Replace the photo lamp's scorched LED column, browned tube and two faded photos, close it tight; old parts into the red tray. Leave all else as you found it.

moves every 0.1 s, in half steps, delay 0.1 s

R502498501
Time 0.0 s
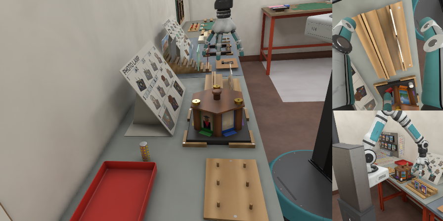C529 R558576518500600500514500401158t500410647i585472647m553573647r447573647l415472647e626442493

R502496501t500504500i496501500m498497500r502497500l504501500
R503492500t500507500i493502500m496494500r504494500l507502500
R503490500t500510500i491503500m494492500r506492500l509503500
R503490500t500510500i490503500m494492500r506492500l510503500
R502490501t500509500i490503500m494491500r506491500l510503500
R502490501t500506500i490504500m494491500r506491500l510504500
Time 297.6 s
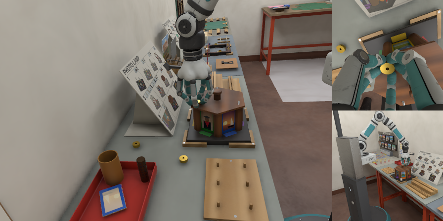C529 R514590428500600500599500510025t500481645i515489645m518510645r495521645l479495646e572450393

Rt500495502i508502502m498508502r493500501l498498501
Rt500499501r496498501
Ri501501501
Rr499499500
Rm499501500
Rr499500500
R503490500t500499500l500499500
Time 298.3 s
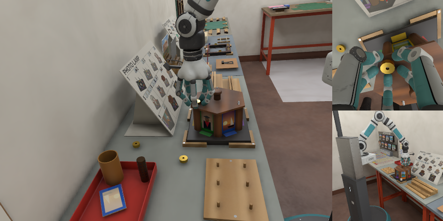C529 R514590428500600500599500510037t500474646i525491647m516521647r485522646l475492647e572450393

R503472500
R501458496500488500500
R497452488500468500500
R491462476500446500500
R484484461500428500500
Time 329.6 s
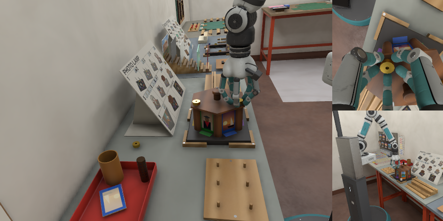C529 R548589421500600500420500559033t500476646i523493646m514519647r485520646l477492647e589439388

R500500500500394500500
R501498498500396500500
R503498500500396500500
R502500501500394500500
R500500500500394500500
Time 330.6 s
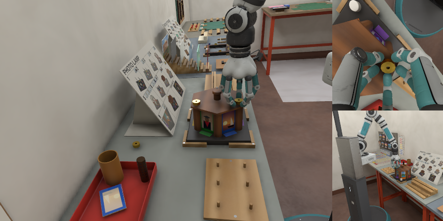C529 R548589421500600500478500402033t500476646i523493646m514519647r485520646l477492647e589439388

R500498500500394500500t500504500i496501501m497496500r503497500l505502500
R501498498499398502500t500508501i493502501m497495500r505494501
R501500498499430502500t500505500i490503500m496495500r506492500l505502500
R502500501500472500500t500505500i494502500m499499500r503495500l505502500
Rt500502499i498501499m499497499r502498499
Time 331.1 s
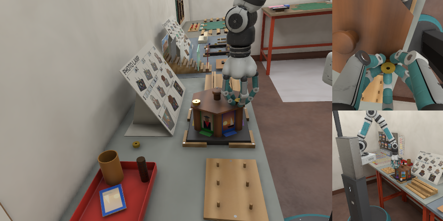C529 R548589421500600500562500421024t500481647i519494648m511517648r488516648l481494647e589439388

Rt500507497i492502495m496492495r507493495l507502496
R500500500500504500500t500511494i485504491m491486491r511487491l513504492
R500500500500536500500t500515492i480506488m489482488r514483487l518506488
R502500501500578500500l517506489
R502498501500600500500i482507489r511483488l516504490
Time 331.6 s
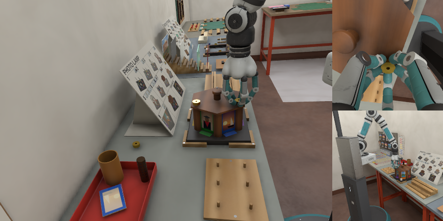C529 R548589421500600500555500417021t500482647i517494647m511515647r489516647l484495646e589440389

R502498501500606500500t500513493i482508489m487484489
R500498500500606500500i482509489l517502491
R501498498500606500500
R500498500500606500500
R500498500500604500500i483510489m487485489r510483489l517502490
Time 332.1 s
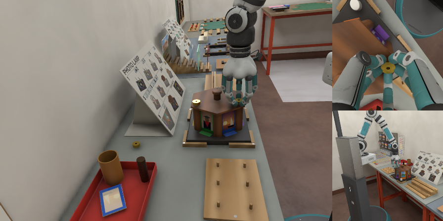C529 R548589421500600500462500408021t500482647i517493647m511515647r490516647l484496646e589440389

R500498500500604500500
R500498500500606500500
R500498500500606500500
R500498500500606500500
R498498499500606500500
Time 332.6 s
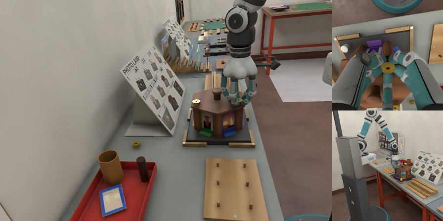C529 R548589421500600500402500481021t500482647i517493647m511515647r489515647l484495646e589439389

R498498499500606500500i483511489l517502490
R499498502500606500500
R499498502500606500500
R499498502500606500500
R499498502500606500500
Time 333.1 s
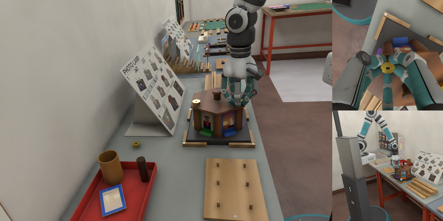C529 R548589421500600500430500572020t500482647i517494647m510515647r489515647l483495646e589440389

R499500502500606500500
R499500502502606501500
R499500502502606501500
R499500502500606500500i484513489m488486490r509482489l518501490
R499498502500606500500
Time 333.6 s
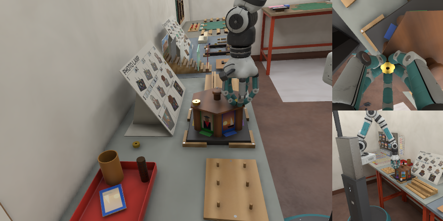C529 R548590421500600500522500598020t500482647i517493647m511514647r490515647l483495646e589439389

R499498502500576500500m486487489
R499498502500532500500i484515488l519499489
R500498503500508500500m484488489l520497489
Ri485517488l520495489
Rt500514493i485518488m483488489r508481489l521495489
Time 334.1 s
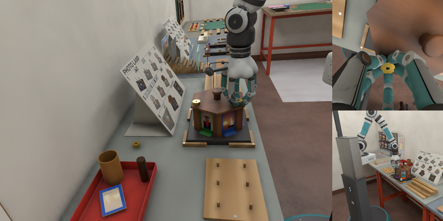C529 R548590421500600500568500573020t500483647i516491647m512513647r490516647l483497646e589440389

R499498502500532500500t500519488i478520481m479482482r513475482l528498482
R499498502500576500500t500520487i476520480m479481481r514474481l529498481
R500498503502600501500t500520488m478481481
R500498503502608501500t500519488l529497481
R500498503500586500500i477522480m477482481r513474481l530496481
